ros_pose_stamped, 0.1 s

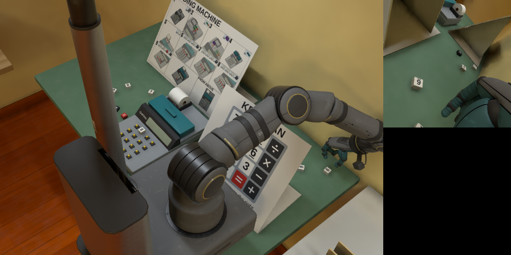R 531 -56 58, 0 -1 -100, -8 100 -1, 16, tips 13 19 104, 12 59 105, 6 36 62. Base. Camera -295 -432 1101, 41 52 -75, 79 -61 1
pose: {position: {x: 0.5313, y: -0.0564, z: 0.0578}, orientation: {x: -0.038, y: 0.999, z: -0.003, w: 0.001}}
gripper: {position: 0.0158}
thumb: {thumb_x: 0.0128, thumb_y: 0.0194, thumb_z: 0.1044}
index: {index_x: 0.0124, index_y: 0.0593, index_z: 0.1054}
middle: {middle_x: 0.0057, middle_y: 0.0364, middle_z: 0.0624}
base: {forward: 0.0000, left: 0.0000, turn_left: 0.000}

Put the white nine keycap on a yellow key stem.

pose: {position: {x: 0.5307, y: -0.0569, z: 0.0464}, orientation: {x: -0.038, y: 0.999, z: -0.002, w: 0.001}}
gripper: {position: 0.0156}
thumb: {thumb_x: 0.0123, thumb_y: 0.0191, thumb_z: 0.1044}
index: {index_x: 0.0123, index_y: 0.0594, index_z: 0.1053}
